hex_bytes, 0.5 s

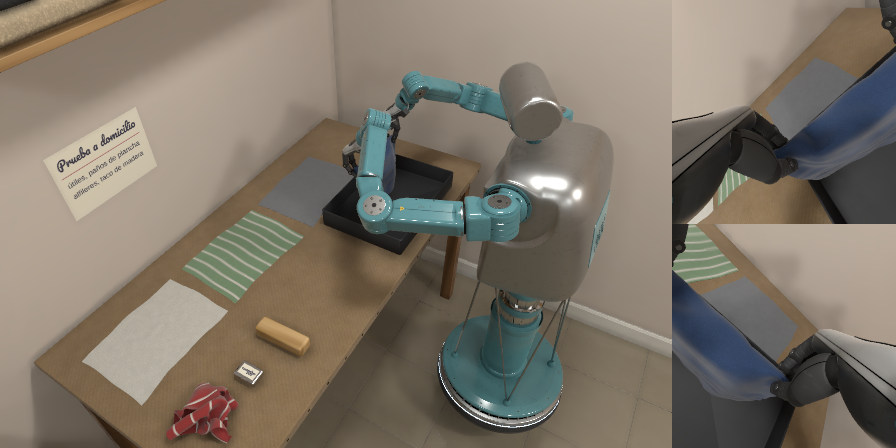R 138 963 1464, 14 99 -9, -83 17 54, 0, tips 16 41 123, 21 56 125, 4 57 125. L 22 964 1286, 14 99 -9, 82 -17 -54, 2, tips 16 -40 123, 21 -56 125, 4 -57 124. Base. Camera 2006, -4 68 74, 100 6 0

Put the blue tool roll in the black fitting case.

800800800800800800FFF800800800800800800800800800800800800800800800FFF8008008008008008008008008007FF7A9800
